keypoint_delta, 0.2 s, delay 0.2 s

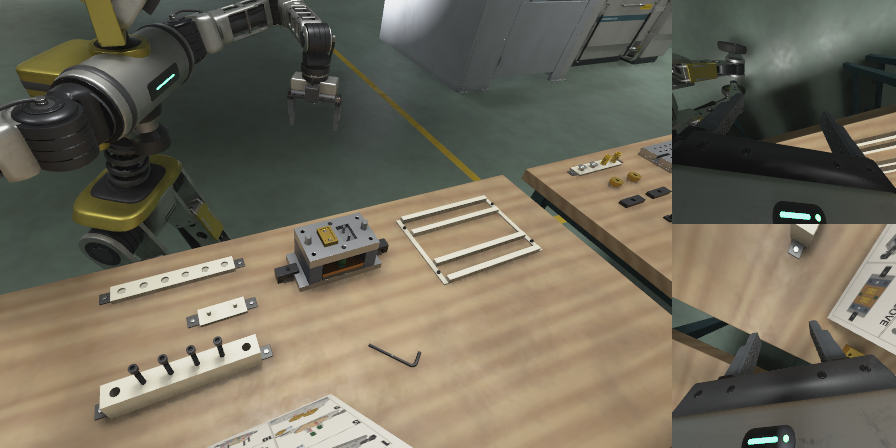R -415 520 99, 9 98 18, 89 0 -45, 68. L -23 468 855, 1 100 0, 99 -1 -15, 106. Base. Camera 627, 5 70 71, 100 -8 0

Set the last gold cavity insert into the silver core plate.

R508518406545497521498497463 L500501500500501500500500500 B500500500
